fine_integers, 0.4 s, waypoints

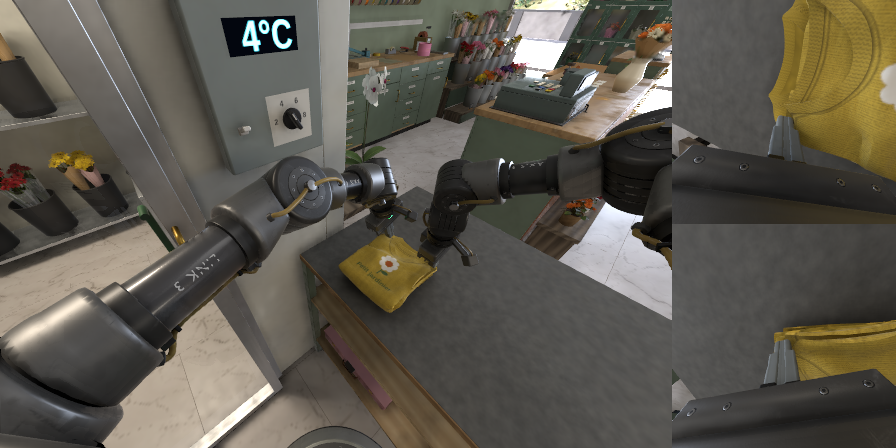R 578 -224 861, 15 -14 -98, -71 68 -21, 0. L 683 -107 860, 20 -29 -94, -68 65 -34, 0. Base. Camera 131 8 1400, 73 7 -68, 10 -100 0
57759,-22375,86081,-11964,28005,-2952,0,68312,-10734,86041,-11695,27826,-5320,0,0,0,0

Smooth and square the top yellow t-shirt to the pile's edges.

58176,-22610,85805,-11944,28020,-2979,98,68565,-11076,85824,-11682,27780,-5560,24,5,0,-1
